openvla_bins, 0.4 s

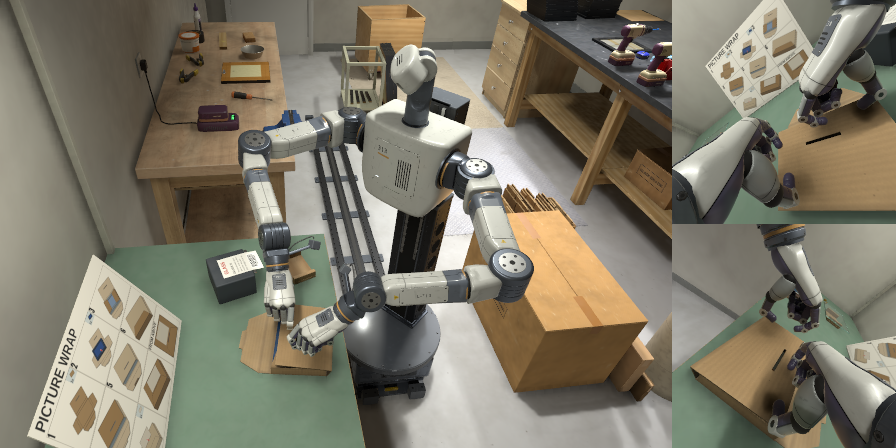R -122 249 1224, 4 82 57, 13 56 -82, 30, tips 16 16 107, 16 78 107, 6 43 74, -10 40 66, -22 39 59. L -63 300 1134, -18 79 59, 94 -4 35, 25, tips 16 -20 110, 16 -75 111, 6 -44 74, -10 -41 66, -21 -39 59. Camera 1900, 4 -77 -64

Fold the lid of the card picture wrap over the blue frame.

128 128 128 128 128 128 79 128 128 127 128 128 128 128 128 128 128 128 128 128 128 128 132 128 129 127 126 130 81 127 131 127 128 125 127 128 128 128 128 128 128 128 128 128
